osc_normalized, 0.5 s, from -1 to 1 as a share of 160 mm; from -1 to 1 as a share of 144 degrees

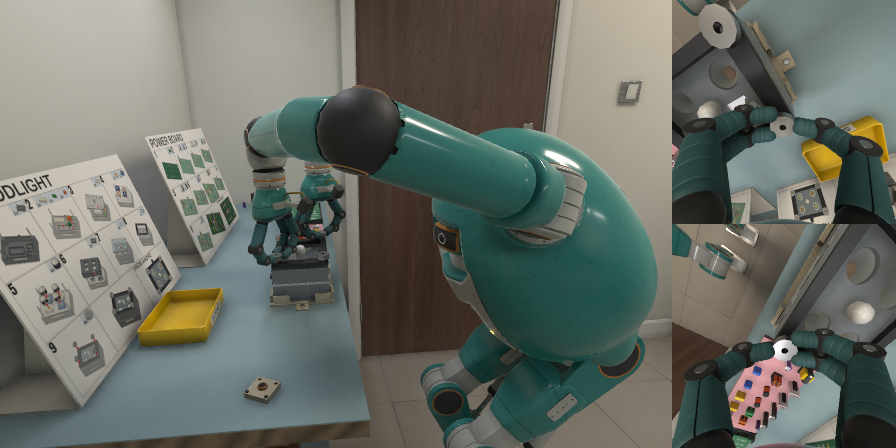R 421 -60 89, 0 0 -100, 83 56 0, 14, tips 0 -17 129, 12 15 129, -12 14 129. L 511 72 89, 0 -1 -100, 53 85 -1, 14, tips 0 17 129, 12 -14 129, -12 -15 129. Base. Camera 437 776 365, -6 -96 -28, -100 7 -3

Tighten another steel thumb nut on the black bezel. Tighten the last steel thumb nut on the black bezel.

[-0.001, -0.005, 0.002, 0.002, -0.001, -0.430, 1.00, 0.000, -0.012, 0.007, 0.000, 0.011, 0.007, 0.000, 0.009, 0.008, 0.005, 0.004, 0.002, 0.000, -0.003, -0.435, 1.00, 0.000, 0.019, 0.014, 0.000, -0.016, 0.014, 0.000, -0.012, 0.007, 0.000, 0.000, 0.000]
